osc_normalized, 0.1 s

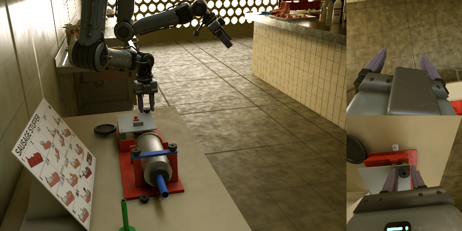R 101 7 118, 0 0 -100, 93 36 0, 37. L 466 275 347, 64 6 -77, -3 -99 -10, 94. Base. Camera 320 -1405 643, -7 93 -37, 100 6 -4

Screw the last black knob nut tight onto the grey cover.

[-0.001, -0.001, 0.037, 0.000, 0.000, 0.000, 0.22, 0.000, 0.000, 0.000, 0.000, 0.000, 0.000, -1.00, 0.000, 0.000, 0.000]
